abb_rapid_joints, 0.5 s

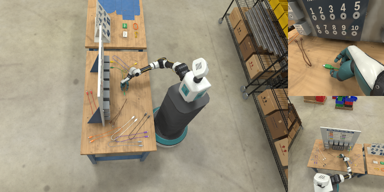R joints -4 50 90 81 -36 18, 470 -410 39, 24 65 -72, 94 -34 0, 16, tips 15 25 124, 15 69 126, 6 43 74, -10 40 66, -22 39 59. Torso joints 359. Base. Camera 972 517 1968, -30 -35 -88, -88 45 12
MoveAbsJ [-4.2,49.6,90.3,81.2,-36.0,18.1], vmax, fine, tool0;
g_MoveTo 15.9;
Set_thumb [14.9,25.1,124.4];
Set_index [15.3,68.6,125.7];
Set_middle [6.0,43.3,74.0];
Set_ring [-9.8,40.0,66.1];
Set_little [-21.6,38.8,59.5];
Set_torso [359.5];
Set_base [0.0,0.0,0.0];

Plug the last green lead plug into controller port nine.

MoveAbsJ [-0.6,44.0,87.1,79.0,-39.0,14.1], vmax, fine, tool0;
g_MoveTo 16.1;
Set_thumb [14.8,24.7,124.4];
Set_index [15.1,68.1,125.7];
Set_middle [5.9,43.5,74.3];
Set_ring [-9.8,40.0,66.2];
Set_little [-21.5,38.8,59.5];
Set_base [0.1,-0.1,0.0];
